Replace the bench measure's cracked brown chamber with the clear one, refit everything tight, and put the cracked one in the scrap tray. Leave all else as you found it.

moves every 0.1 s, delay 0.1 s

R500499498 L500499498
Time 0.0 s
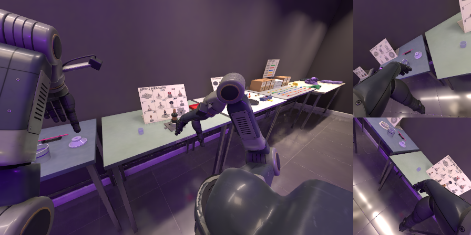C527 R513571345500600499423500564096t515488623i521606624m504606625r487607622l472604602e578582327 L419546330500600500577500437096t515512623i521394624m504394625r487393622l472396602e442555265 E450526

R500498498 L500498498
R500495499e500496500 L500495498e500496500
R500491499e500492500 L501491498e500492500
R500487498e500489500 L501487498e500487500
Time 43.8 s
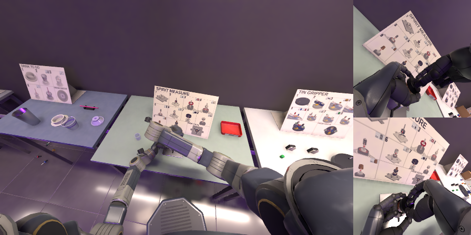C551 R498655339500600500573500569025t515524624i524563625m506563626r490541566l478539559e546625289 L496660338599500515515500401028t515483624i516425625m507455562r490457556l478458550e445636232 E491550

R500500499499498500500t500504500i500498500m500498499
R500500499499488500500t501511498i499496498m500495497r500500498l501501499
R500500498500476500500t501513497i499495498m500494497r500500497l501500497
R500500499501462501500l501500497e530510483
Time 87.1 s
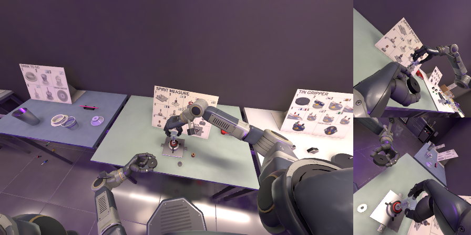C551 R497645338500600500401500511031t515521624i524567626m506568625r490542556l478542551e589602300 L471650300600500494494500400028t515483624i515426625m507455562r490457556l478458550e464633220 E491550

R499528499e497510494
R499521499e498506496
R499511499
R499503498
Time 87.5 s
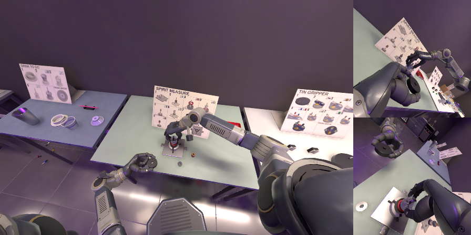C551 R497657338500600500401501511031t516521625i524567626m506568625r490543556l478542551e588607297 L471650300600500494494500400028t515483624i515426625m507455562r490457556l478458550e464633220 E491550

hold
hold
R500503499
R500507499
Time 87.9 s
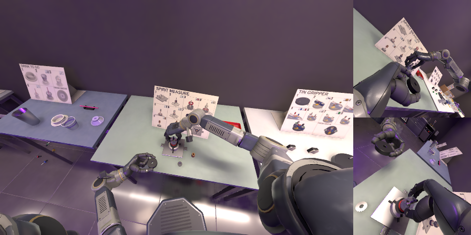C551 R497658338500600500401500511031t516521625i524567626m506568625r490543556l478542551e588607297 L471650300600500494494500400028t515483624i515426625m507455562r490457556l478458550e464633220 E491550

R500507499
R500504500
R500502499
R500502499
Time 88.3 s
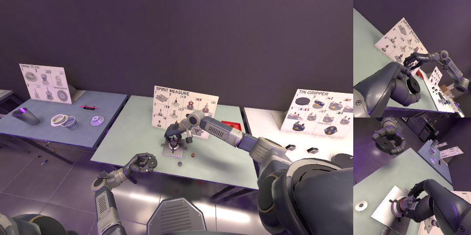C551 R497661338501600500401501511031t516521625i524567626m506568625r490543556l478542551e587608296 L471650300600500494494500400028t515483624i515426625m507455562r490457556l478458550e464633220 E491550

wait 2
Rt501512498i499494499m500496499
Rt500504500i500498500m500498500
Rt500499500i500501500m500501500
R500499499t500498500i500502500m500502500
R501489499500498500500t500497500i500503500m500503500
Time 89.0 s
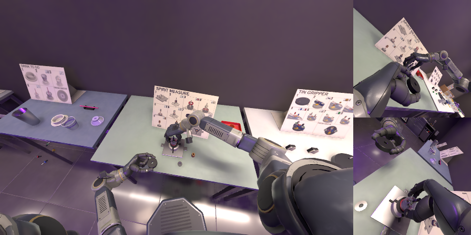C551 R497662338500600500401500511034t516519625i525568626m507569625r490543556l478542551e587608296 L471650300600500494494500400028t515483624i515426625m507455562r490457556l478458550e464633220 E491550

R501475499500496500500t500496500i500504500m500504500
R501465499500494500500t500494500i500510500m500508500r500500503l500498504
R501461495500492500500t500497499i499508499r500499504l500499503e505481513
R506469480500491500500r500498507l501498506e511486503
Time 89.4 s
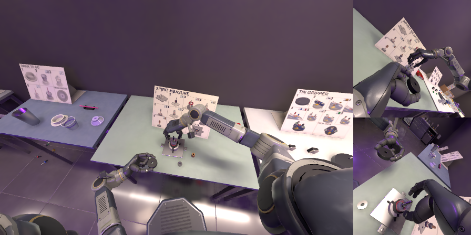C551 R497650338500600500400500504047t516514625i525576626m507576625r490542558l478540553e588605299 L471650300600500494494500400028t515483624i515426625m507455562r490457556l478458550e464633220 E491550

R511481465500490500500m500502500r500499504l501499504e516496490 L500499501
R515496455500489500500r499501503l500500503e518505480 L503497513500497501500
R516509453500490500500r500500502l500500502e517510475 L506495528500495501500
R513524459499489500500r500500502e512513474 L508493541500493500500
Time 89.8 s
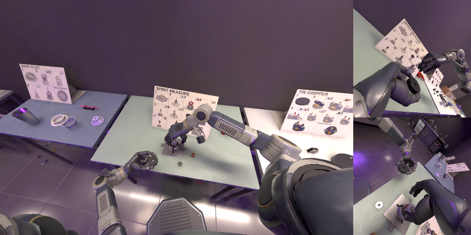C551 R502644323500600501401500488049t516514624i524579625m507579625r490542563l478539558e595603295 L472650305600500497497500400028t515483624i515426625m507455562r490457556l478458550e463633220 E491550

R509536468499488500500e506514477 L510492551500491500500
R506545480500489500500r500499501l501500501e500514483 L512491554500489500500
R503548488500490499500r500499501e495513490 L516492551500490500500
R501541494500492500500e492510496 L531495539500493500500
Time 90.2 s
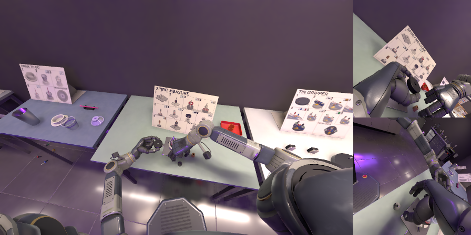C551 R506661311500600500404500472050t516514624i524579625m507579625r490541565l479539559e598608285 L476646327600500509509501400028t515483624i515426625m507455562r490457556l478458550e455635225 E491550

R501530497500494500500 L544498524500495500500
R501515498 L543503512
R500504498500499500500 L533506505
L518504501
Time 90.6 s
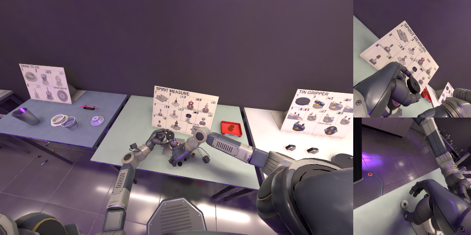C551 R506672310500600500406500465050t516514624i524579625m507579625r490540566l479539559e595612283 L493647338599500514514501401028t515483624i515426625m507455562r490457556l478458550e449636228 E491550

hold
hold
hold
hold
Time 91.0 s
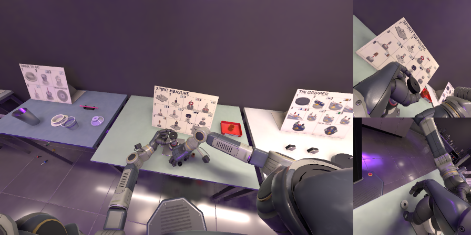C551 R507672310500600500406500465050t516514624i524579625m507579625r490540566l479539559e595612284 L496647338599500515515500401028t515483624i515426625m507455562r490457556l478458550e448636228 E491550

hold
R500506499t499505500i500496500m500495500 L501503499
R500512498 L501507499
R499515498i500496500m500495500 L500508499
R500515499t500503500i500496500m500495500 L500509499
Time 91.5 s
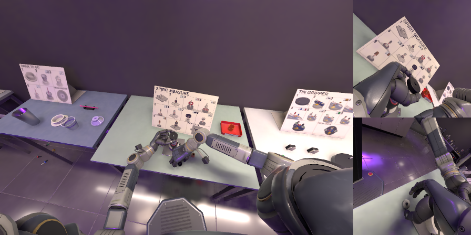C551 R507676310500600500406500465042t515518624i524576625m507574625r490540566l479539559e595613283 L496650338599500515515500401028t515483624i515426625m507455562r490457556l478458550e448636229 E491550

R500511499t500503500i500496500m500495500 L500511499
R500507499i500496500m500495500 L500513499
Rt500503500i500496500m500495500 L500514499
R500501499t500503500i500496500m500495500 L500513499
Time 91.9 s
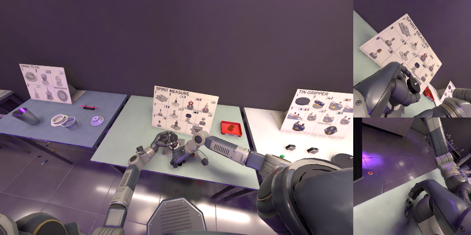C551 R507680310500600500406500465033t515521624i524571625m507568625r490540566l479539559e593614282 L496655338599500515515500401028t515483624i515426625m507455562r490457556l478458550e446636230 E491550

Rt500503500i500497500m500495500 L500510499
Rt500503500i500497500m500495500 L499506499
Rt500503500i500497500m500495500 L499505499
Rt500504500i500496500m499500500 L500504499
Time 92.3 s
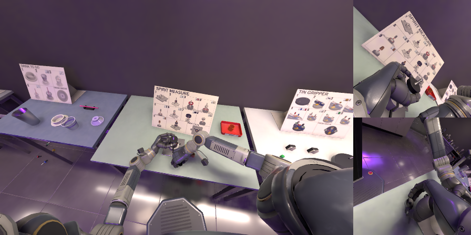C551 R507680310500600500406500465025t515524624i524566625m507563625r490540566l479539559e593615282 L496659338599500515515500401028t515483624i515426625m507455562r490457556l478458550e445636232 E491550

Rt500499501m500501500
Ri500496500
Rt500498500i500496500
Rt500503499i500501500
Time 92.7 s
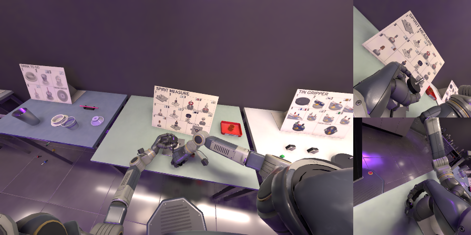C551 R507680310500600500406500465024t515523625i524562625m506563626r490540566l479539559e593615282 L496660338599500515515501401028t515483624i515426625m507455562r490457556l478458550e445636233 E491550

Rt501509499i499500500m500497499
Rt501511498i499498499m500496498r500500497l500500497
R499500499i499495498m499495498
Rt500510498i499494498m499494498r500500497
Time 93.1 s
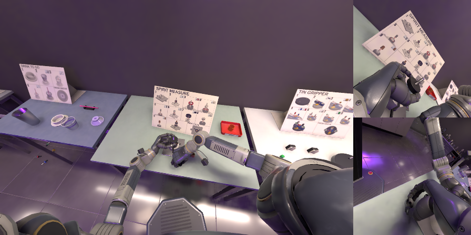C551 R507680310500600500406500465021t515527624i523563625m507563625r490540564l479539558e593615282 L496660338599500515515500401028t515483624i515426625m507455562r490457556l478458550e445636232 E491550

Rt500512497i499493498r500500497l501501498
Rl501501498
Rt500513497m500494498r500500497l501501498
Rr500500497l500500498
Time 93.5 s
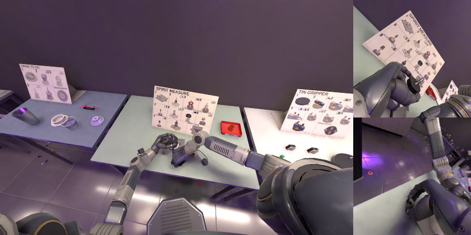C551 R506681310500600500406500465020t515527624i523562625m506562625r490540561l479540555e593615282 L496660338599500515515500401028t515483624i515426625m507455562r490457556l478458550e445636233 E491550

R499491499t501514496l500500498
R499476499i499493498m500493497r500501498l500500498
R500460500500499500500
R500448501500497500500r499501498l500501499e508481517
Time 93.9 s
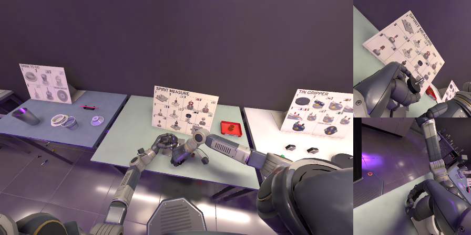C551 R506673310500600500406500465020t515527624i523562625m506562625r490541558l479540552e594613283 L496660338599500515515500401028t515483624i515426625m507455562r490457556l478458550e445636232 E491550

R498443504500490500500t501515496i499492498r499501499l500501499e502475529
R496443511500480499500t501517496m500492497e491471541
R494451519500467499500i499491497r500502499l500501499e475468552 L499500499
R490463527500454500500e456464559
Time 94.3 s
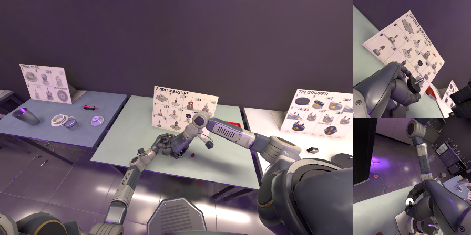C550 R505649314500600501417501445020t515527624i524562625m506562625r490542557l478541551e594603295 L496660338599500515515501401028t515483624i515425625m507455562r490457556l478458550e445636233 E491550

R487476533499446500500e440463556
R486488534499444500500e430466545
R487498532500443500500e427470531
R489503529501443500500e427474520
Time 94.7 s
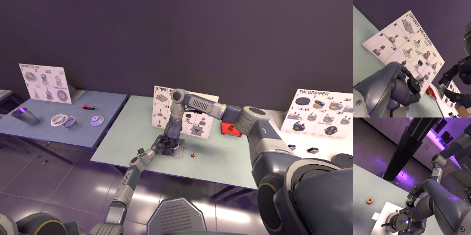C551 R501641328500600500483500402020t514527624i524562625m506562625r490543556l478542551e571588317 L496660338599500515515500401028t515483624i515426625m507455562r490457556l478458550e445636232 E491550

R492506524501447500500e436479510
R495510517501454499500e451487502
R498510509501468499500e469494499
R501506503501485499500 L501500499
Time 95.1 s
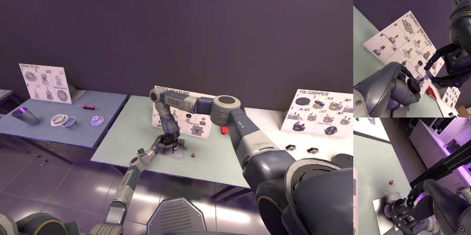C551 R497644338499600499557500418020t514527624i524562625m506562625r490543556l478542551e543579322 L497660338599500515515500401028t515483624i515426625m507455562r490457556l478458550e446636232 E491550

hold
R502500500
hold
R501502499
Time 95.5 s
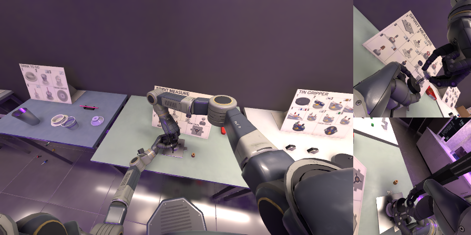C551 R497645338500600500560500420020t514527624i524562625m506562625r490543556l478542551e542579322 L496660338599500515515501401028t515483624i515426625m507455562r490457556l478458550e445636232 E491550

R502505498
R503505497
R502504498t503517495
R501504499
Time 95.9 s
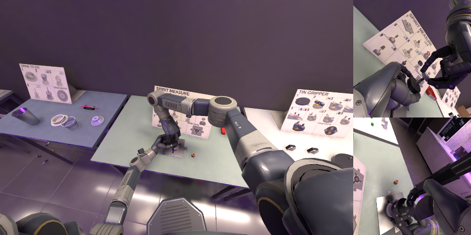C551 R498647338500600500560500420020t514527624i524562625m506562625r490543556l478542551e542580322 L496660338599500515515501401028t515483624i515426625m507455562r490457556l478458550e445636232 E491550

R501503499
R501502499
hold
hold
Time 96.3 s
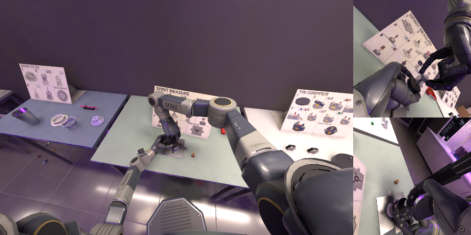C551 R498648338500600500560500420020t515527624i524562625m506562625r490543556l478542551e542580321 L497660338599500515515501401028t515483624i515426625m507455562r490457556l478458550e445636232 E491550

hold
R500508499
R500515499
R500513499
R501507499500502500500
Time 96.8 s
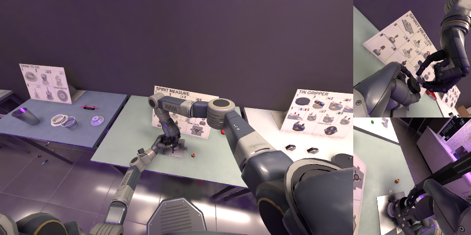C551 R498652338500600500560500420020t515527624i524562625m506562625r490543556l478542551e541583320 L496660338599500515515500401028t515483624i515426625m507455562r490457556l478458550e445636232 E491550

R501503499500512500500
R501500499500524500500
R500500500500538501500e521507500
R500501500500549501500
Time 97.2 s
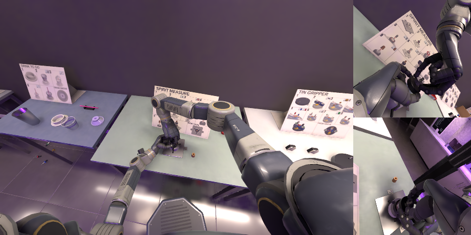C551 R498653338500600500544500410020t514527624i524562625m506562625r490543556l478542551e543584320 L497660338599500515515501401028t515483624i515426625m507455562r490457556l478458550e445636232 E491550

R501501500500554500500e543514495
R501500500500555500500
R501500500500555500500
R501501500501555500500e552521478
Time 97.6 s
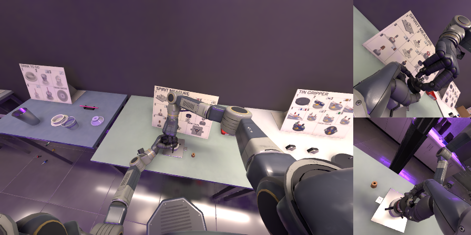C551 R497653338501600500468500405020t514527624i524562625m506562625r490543556l478542551e560590318 L496660338599500515515501401028t515483624i515426625m507455562r490457556l478458550e445636232 E491550

R501501500501555500500
R501501500500555501500e545518470
R501501500500554501500
R501501499501553500500e527523466
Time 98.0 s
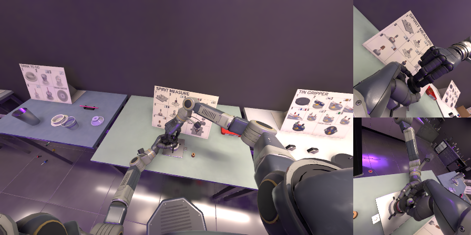C551 R497654338501600500408500460020t514527624i524562625m506562625r490543556l478542551e581599307 L496660338599500515515501401028t515483624i515425625m507455562r490457556l478458550e445636232 E491550

R501501499501550500500
R501501499500547500500e507524472
R500501499500547500500
R500501499501548500500
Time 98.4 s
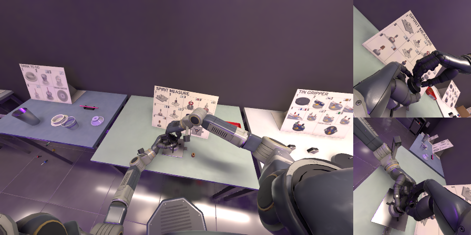C551 R497654339500600499406500535020t514527624i524562625m506562625r490543556l478542551e590608294 L496660338599500514514501401028t515483624i515426625m507455562r490457556l478458550e445636233 E491550

R500500499501550499500
R500500499500553499500
R500500499500555500500e457521495
R500500499501555499500
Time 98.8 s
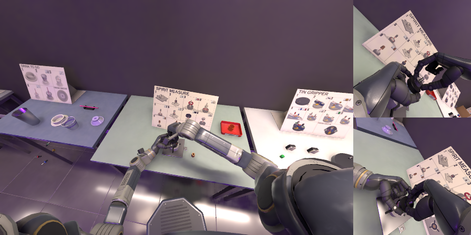C551 R497653339500600499456501590020t514527624i524562625m506562625r490543556l478542551e579622285 L496660338599500515515501401028t515483624i515426625m507455562r490457556l478458550e445636233 E491550

R500501499500555499500e453503516
R500500499500555499500
R499500499500551499500
R499500499500540499500
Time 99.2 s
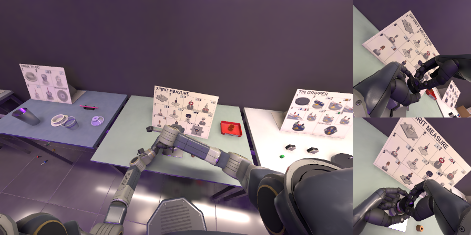C550 R498654339499600499537501593020t514527624i524561625m506562625r490543556l478542551e560624290 L496660338599500515515501401028t515483624i515426625m507455562r490457556l478458550e445636233 E491550

R499500499500527499500
R500500499500513499500
Rt505517496i498493498m499491496
R500500499500500500500
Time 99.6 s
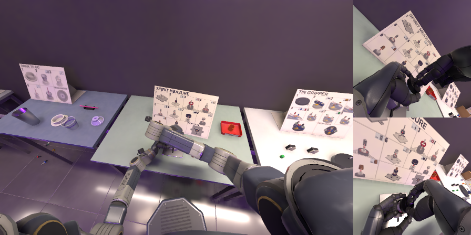C551 R498654339500600500573500569020t513527624i524561625m506562625r490543556l478542551e548622293 L496660338599500515515500401028t515483624i515426625m507455562r490457556l478458550e445636233 E491550

hold
Rt502511498i500495499m500495498
R499500499500499500500t500502500i500499500m500499500
Rt499499500i500501500m500501500
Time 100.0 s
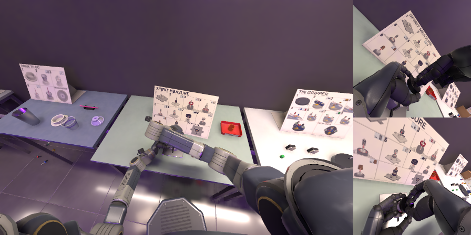C551 R498654339500600500573500569020t515527625i523562625m506561625r490543556l478542551e548622293 L496660338599500515515501401028t515483624i515425625m507455562r490457556l478458550e445636233 E491550

R500500499500500500500t500498500i500502500m500503500
R500500499500496500500t500496500i500503500m500503500
R500500499500485500500t500494500i500507500m500508500r500499501l500499501
R501500499500472500500t500497500m501508500r500499502
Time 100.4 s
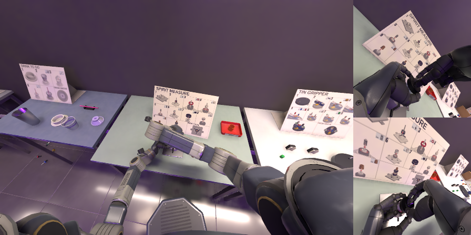C551 R498654339500600500571500571026t514524625i524564625m506565625r490543556l478542551e549622293 L496660338599500515515500401028t515483624i515426625m507455562r490457556l478458550e445636232 E491550

R501500499500459500500t501499500i500505500r500498506l501498505
R501499499500449500500t501501500m500502500r500499504l501499503 Lt500481496i502517497
R501499498501446500500r500499507l501499506e542507474
R500499499501446500500
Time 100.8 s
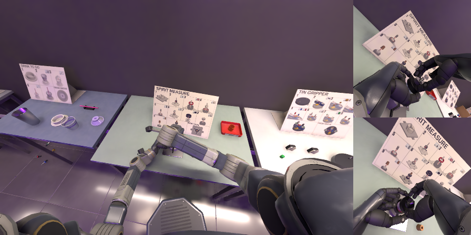C551 R498654339500600499519501598036t515521625i524571625m506573625r490541561l479540555e562626285 L496660338599500515515501401028t515483624i515425625m507455562r490457556l478458550e445636232 E491550

R500499499500445500500r500499503l500499504e539492491
R500499499500445501500r500500501
R501500499500447501500r500500501
R501501499500448500500
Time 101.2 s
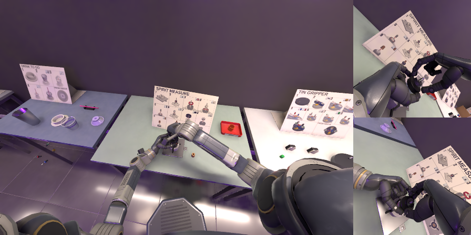C550 R497654338501600500440501580035t515521625i523571625m506572625r490540565l479539559e579623282 L496660338599500515515500401027t515482624i516425626m507455562r490457556l478458550e445636233 E491550

R501500500499449500500
R501499500499450501500
R500498501499450501500
R499498500499449501500
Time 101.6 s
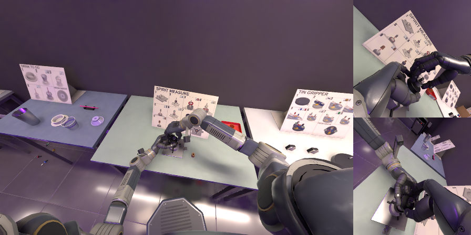C551 R498655338501600500401501515035t515521625i523571625m506572625r490540566l478539560e587610294 L496660338599500515515500401027t515482624i516425626m507455562r490457556l478458550e445636233 E491550

R499498499500447501500
R499498499500446500500
R499499499500445500500e455473535
R499499499500445500500
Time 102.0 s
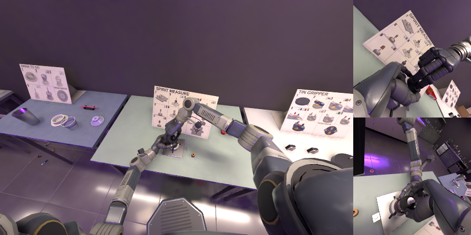C551 R498654338501600500420501440035t515521625i523571625m506572625r490540566l478539560e575601309 L496660338599500515515500401027t515482624i516425626m507455562r490457556l478458550e445636232 E491550

R500499500500445500500
R500499499500445500500e448477515
R500499499501446500500
R500499499501447499500
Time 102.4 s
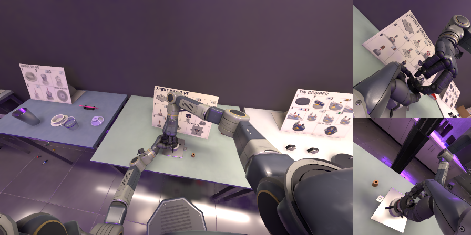C551 R498654338499600500492500400035t515521625i523571625m506572625r490540566l478539560e554590318 L497660338599500515515500401027t515482624i516425626m507455562r490457556l478458550e445636232 E491550

R500500499500456499500
R501500499500467499500e481490501
R502500499501482500500
R501500499501494500500
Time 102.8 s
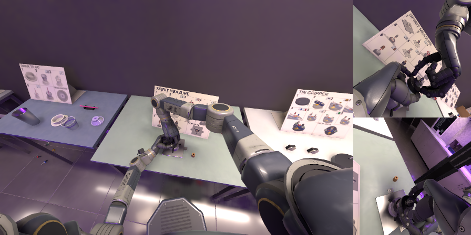C551 R498654338500600499555500417035t515521625i523571625m506573625r490540566l478539560e541585320 L497660338599500515515500401027t515482624i516425626m507455562r490457556l478458550e446636232 E491550

hold
hold
hold
hold
R500499499t500506500i500495500m500495500
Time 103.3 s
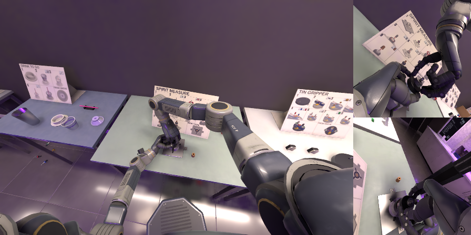C551 R498654338500600500559500420035t515521625i523571625m506572625r490540566l478539560e540584320 L497660338599500515515500401027t515482624i516425626m507455562r490457556l478458550e445636232 E491550

R500499499500501500500
Rt500506500i500495500m500495500
R501499498500500500500t500505500i500495500m501495500
Rt500505500i500495500m501495500
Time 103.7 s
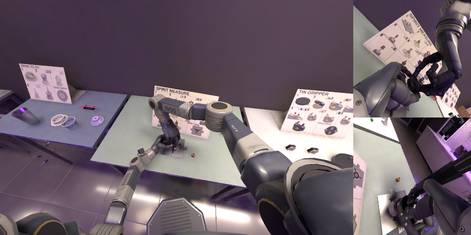C551 R497654338500600500559500419024t515527625i524566625m506567625r490540566l478539560e540584320 L497660338599500515515500401027t515482624i516425626m507455562r490457556l478458550e445636232 E491550

Rt500500499i500501500m500495500
R500500499t500506498i500498499m500499499
R500500499500501500500t501513496i499494498m499496498r500500498l500501498
R500500499500511500500t502518495i499491498m500494497r500500497l501500497
R500499499500524500500t501514497i499493499m500494498r500500497l501501497
